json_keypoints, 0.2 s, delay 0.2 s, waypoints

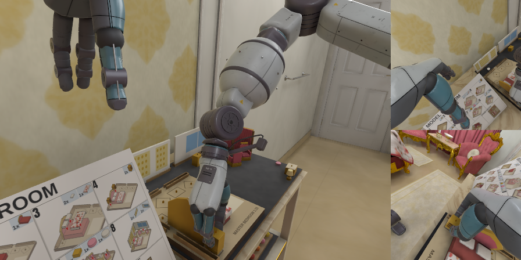R 428 226 881, -8 -12 -99, -33 94 -8, 11, tips 22 36 153, 23 79 155, 9 56 79. L 464 452 1228, 0 0 -100, -100 0 0, 119, tips 22 14 152, 30 -130 154, 6 -130 154. Base. Camera 130 564 1287, 70 -63 -34, -65 -76 5
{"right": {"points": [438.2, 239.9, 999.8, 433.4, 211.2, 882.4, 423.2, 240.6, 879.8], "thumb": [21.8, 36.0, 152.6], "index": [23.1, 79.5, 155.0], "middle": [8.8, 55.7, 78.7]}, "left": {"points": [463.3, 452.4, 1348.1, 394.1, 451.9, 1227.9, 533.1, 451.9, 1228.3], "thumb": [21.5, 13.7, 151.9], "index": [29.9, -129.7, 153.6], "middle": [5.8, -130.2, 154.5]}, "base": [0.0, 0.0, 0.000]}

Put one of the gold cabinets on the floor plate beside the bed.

{"right": {"points": [439.4, 238.7, 991.6, 432.1, 216.2, 873.5, 425.6, 235.1, 872.0], "thumb": [24.6, 51.0, 148.6], "index": [25.4, 63.6, 150.5], "middle": [8.8, 55.7, 78.6]}, "left": {"points": [463.8, 451.8, 1348.1, 394.2, 451.8, 1228.2, 533.2, 451.8, 1228.1]}, "base": [-0.3, -0.1, 0.000]}
